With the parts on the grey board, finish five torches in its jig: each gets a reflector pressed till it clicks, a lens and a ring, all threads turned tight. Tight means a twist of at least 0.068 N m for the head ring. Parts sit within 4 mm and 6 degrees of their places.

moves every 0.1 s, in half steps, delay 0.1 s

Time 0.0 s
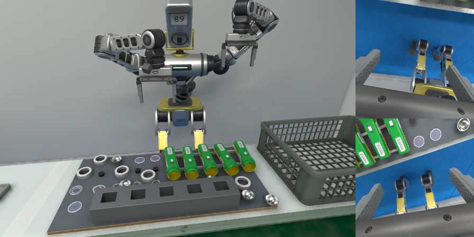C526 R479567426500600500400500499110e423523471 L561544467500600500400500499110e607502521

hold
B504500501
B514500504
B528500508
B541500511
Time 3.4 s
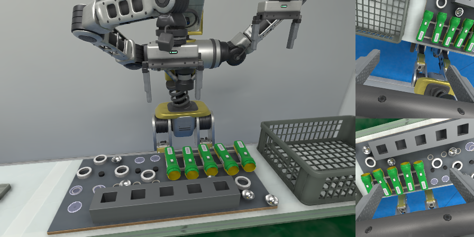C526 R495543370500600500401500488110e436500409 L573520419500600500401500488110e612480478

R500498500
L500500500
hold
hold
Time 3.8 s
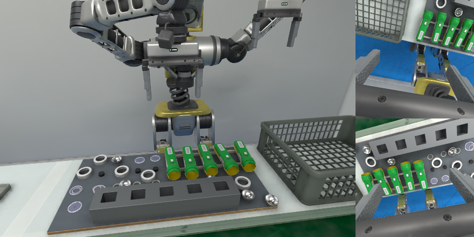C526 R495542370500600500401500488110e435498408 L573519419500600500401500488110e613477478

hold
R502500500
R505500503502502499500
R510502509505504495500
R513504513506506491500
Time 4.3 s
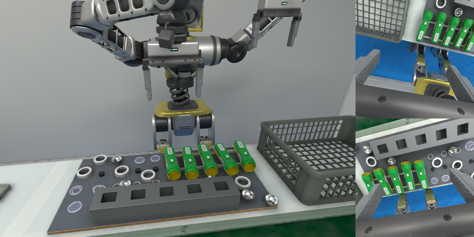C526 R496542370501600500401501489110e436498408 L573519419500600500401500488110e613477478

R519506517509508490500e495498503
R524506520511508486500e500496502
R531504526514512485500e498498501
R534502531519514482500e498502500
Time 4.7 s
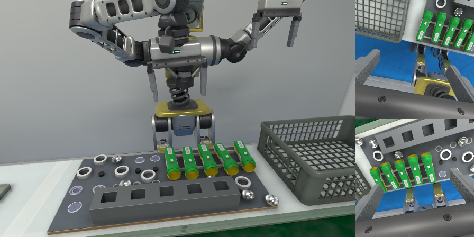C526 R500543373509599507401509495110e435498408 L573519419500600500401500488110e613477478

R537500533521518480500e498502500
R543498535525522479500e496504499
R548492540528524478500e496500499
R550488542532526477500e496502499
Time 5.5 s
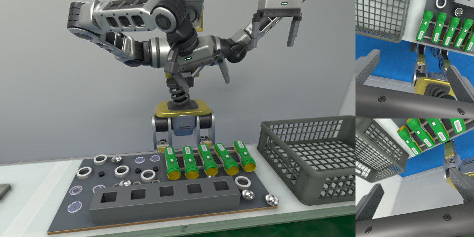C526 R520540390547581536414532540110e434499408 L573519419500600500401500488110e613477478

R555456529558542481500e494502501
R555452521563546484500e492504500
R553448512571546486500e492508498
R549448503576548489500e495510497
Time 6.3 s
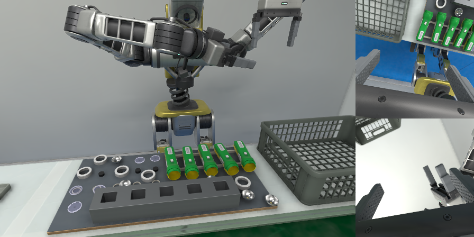C526 R542520394589521540468467589110e431501408 L573519419500600500401500488110e613477478

R523488446606544504500e495512497
R517506438612546506500e495512497
R512526433617546509500e495512497
R505550427621548510500e497514495
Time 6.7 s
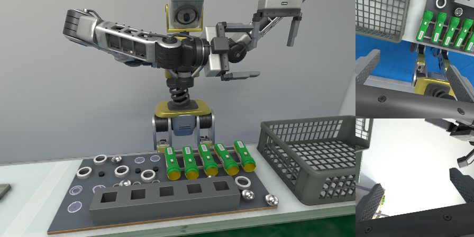C526 R548518383599501514495410543110e430503407 L573519419500600500401500488110e613477478

R497574423626552513500e499516494
R490598428630556516500e502520492
R485612443625558517500
R479618460614556521500e509526490
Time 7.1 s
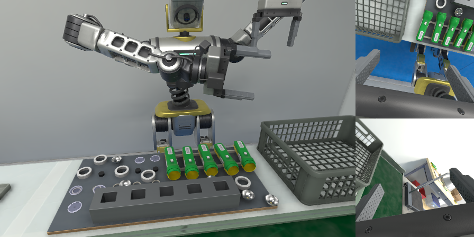C526 R547533367597514479502413450110e430506406 L573519419500600500401500488110e613477478

R473614475604554522500e514518491
R469606491593552524500e514520491
R466598504587550524500e512524491
R463590518580548525500e514524491
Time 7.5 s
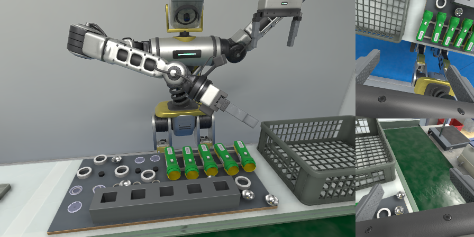C526 R543555361582547467482467407110e433512404 L573519419500600500401500488110e613477478

R462582532574546527500e516522491
R461572544571544529500e514522493
R458560550567544530500e514526493
R458550558563540531500e514528493
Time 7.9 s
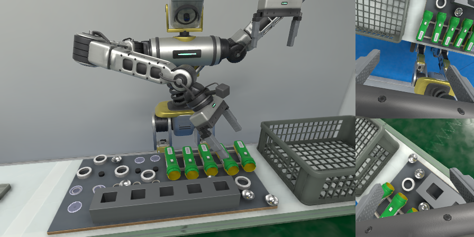C526 R534576368557580482446520418110e436518402 L573519419500600500401500488110e613477478

R459540562558536532500e516524493
R460530565554532533500e515518495
R461522563550530532500e511522496
R461512561544526533500e511522496
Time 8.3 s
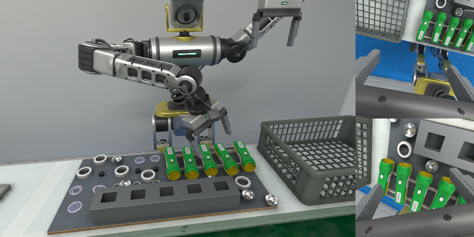C526 R525585381535593509420534451110e439523401 L573519419500600500401500488110e613477478

R464504557540522532500e509518498
R467498554536520531500e513516497
R468496550534516529500e509520498
R470492542529512527500e511516498
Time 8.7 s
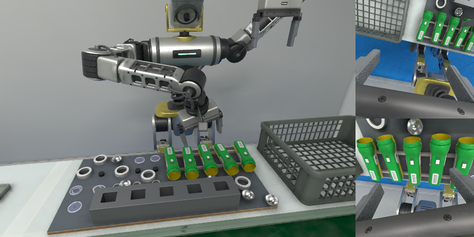C526 R517587394516593533406525477110e441527400 L573519419500600500401500488110e613477478

R473490537525510524500e506514499
R476486531522508521500e509510498
R480488526518506519500e504506499
R483490521515504516500e506508499
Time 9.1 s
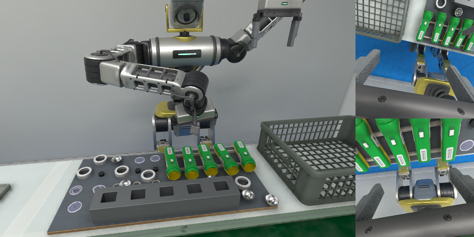C526 R511584402503586550401510488110e442530400 L573519419500600500401500488110e613477478

R486492515511502513500e502510500
R491494512508502510500e502506500
R494496507504502507500e502504500
hold
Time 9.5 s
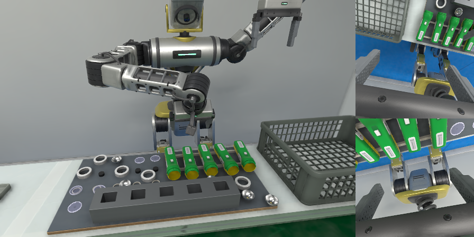C526 R508582406496581558400501492110e443532400 L573519419500600500401500488110e613477478

hold
hold
hold
R497496520500500500460
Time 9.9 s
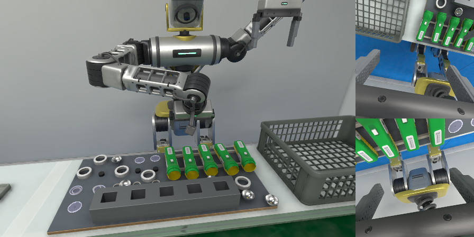C526 R507582406495581558400500492110e443532400 L573519419500600500401500488110e613476478

R495494538500500500460
R494508544500500500460
R496528536500500500475
R498556510
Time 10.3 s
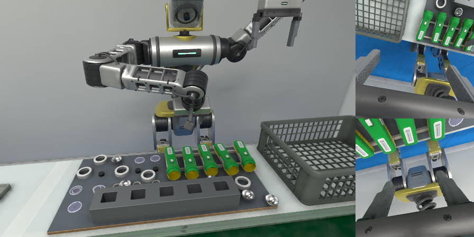C526 R507582413495581558400500492070e440532400 L573519419500600500401500488110e613476478

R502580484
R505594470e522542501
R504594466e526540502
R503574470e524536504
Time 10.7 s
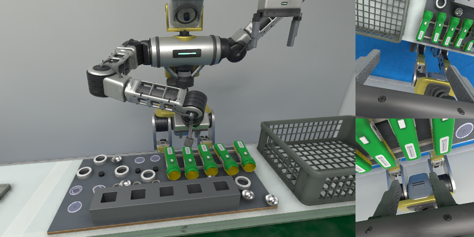C526 R507598411495581559400500492048e442540400 L573519419500600500401500488110e613477478

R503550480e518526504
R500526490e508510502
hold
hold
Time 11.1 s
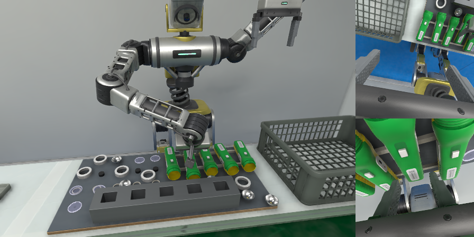C526 R507610407495581559400500492048e446546401 L573519419500600500401500488110e613477478

hold
R505498479494498499500
R510496457488498497500
R511494451486498499500
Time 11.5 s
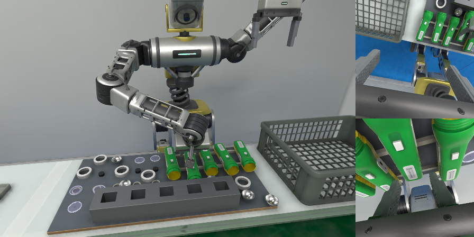C526 R508610405495582557400500491048e447545401 L573519419500600500401500488110e613477478

R510496457488500499500
R506498475492500498500
hold
hold
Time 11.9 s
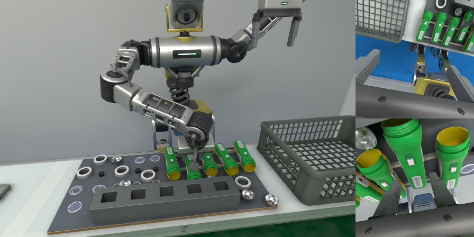C526 R510609396496586550400500491048e450544401 L573519419500600500401500488110e613477478

hold
hold
R500524500498500500500
R500550500496500501500
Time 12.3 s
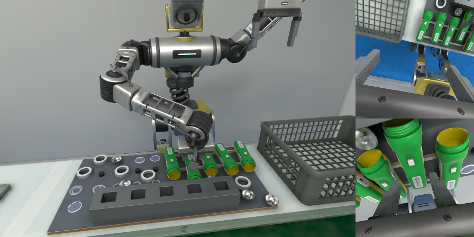C526 R510610396496587550400501491048e450543401 L573519419500600500401500488110e613477478

R500558500
R500552498
R500532500
hold
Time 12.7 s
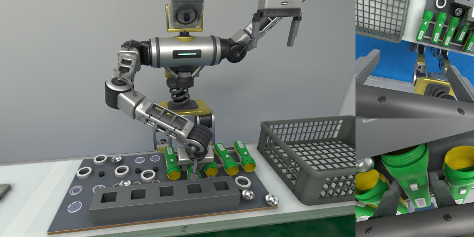C526 R509621396495587548400500491048e452549402 L573519419500600500401500488110e613477478

R500500500
R500500500498500500485
hold
hold
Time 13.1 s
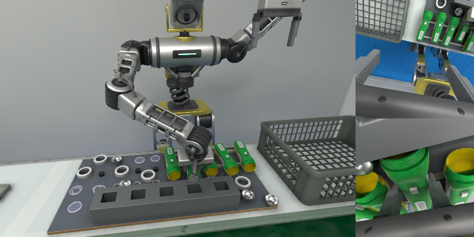C526 R509622396495588548400500491037e452550402 L573519419500600500401500488110e613477478

hold
hold
R500500500500500500494
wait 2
R500472500e493478494
R500444500496500499500e484460490
R499422504478500497500
R498412510460500495500
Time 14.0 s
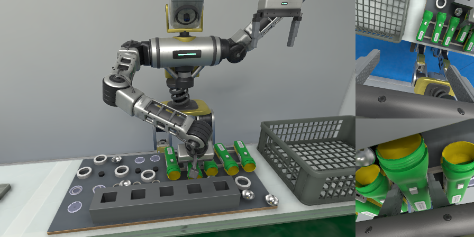C526 R509616396496589546400500491038e450546401 L573519419500600500401500488110e613477478

R492412506450500494500
R486420499448500494500
R474438481448500494500
R459456464448498494500e447448514
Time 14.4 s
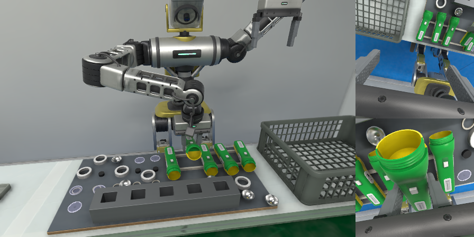C526 R508598397500599512400501491038e438530400 L573519419500600500401500488110e613477478

R443474444448498494500e438462520
R432488429446500494500e428478526
R427494424446500496500
R426494421446500496500
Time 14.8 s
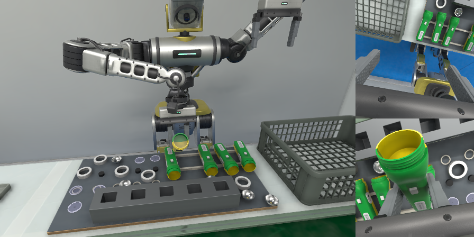C526 R496591385504596472401501490038e424521405 L573519419500600500401500488110e613477478

R426492421446500496500
R426492421446500496500
R426490423444500495500
R429490428446500494500e445532543
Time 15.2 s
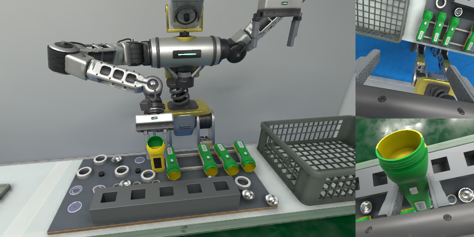C526 R480590368507577436401501489038e408525413 L573519419500600500401500488110e613477478

R449500447456500496500
R470512468467500499500
R489512487482498500500
hold
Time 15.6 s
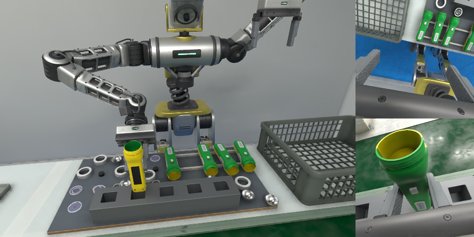C526 R468590357509551415401500489038e400532420 L573519419500600500401500488110e613477478

R500498500498500500500
hold
hold
R500508498
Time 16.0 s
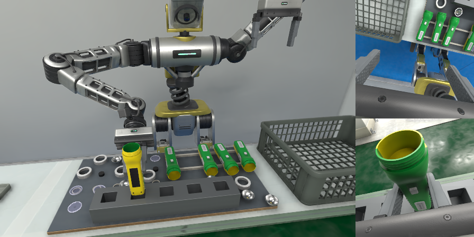C526 R468591356510549413401500489038e399533420 L573519419500600500401500488110e613477478

R502516500
R502518500
R500516500
R500512502
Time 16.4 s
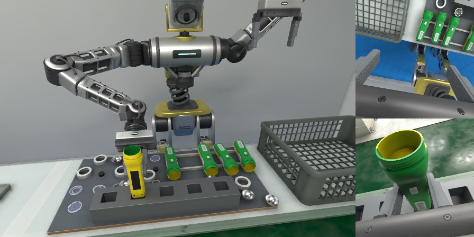C526 R468593356510548413401500489038e400535420 L573519419500600500401500488110e613477478

hold
hold
hold
R500520502
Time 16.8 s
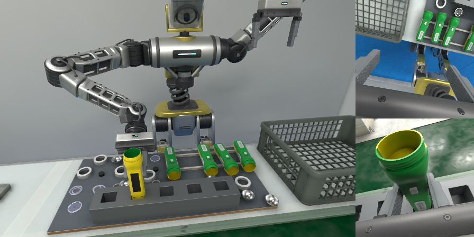C526 R468595356510548413401500489038e400536419 L573519419500600500401500488110e613477478

R500538502
R500546500e512516491
R500542500
R500524502
